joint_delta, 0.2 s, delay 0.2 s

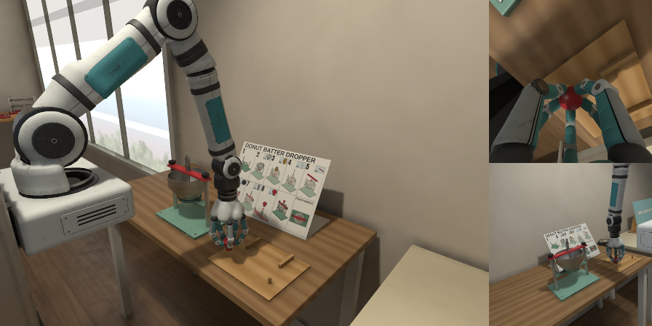R joints 9 43 122 0 14 80, 468 -66 69, 0 0 -100, 0 -100 0, 30, tips 0 -23 146, 22 -7 145, 14 19 146, -14 19 146, -22 -7 146. Torso joints 786. Base. Camera -89 -682 609, 68 66 -32, 70 -72 -1

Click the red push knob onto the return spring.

R499490503500508501486t500535475i458513463m472461459r526463461l545514460 B500500500
